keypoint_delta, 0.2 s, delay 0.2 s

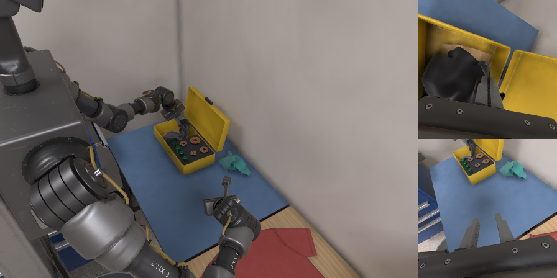R 50 870 682, -14 67 73, 98 0 19, 33. L -127 969 1275, 30 92 26, 75 -39 53, 2. Base. Camera 1072, 2 65 76, 100 -3 0

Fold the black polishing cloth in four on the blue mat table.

R500500500 L481527490503500496494503493 B500500500
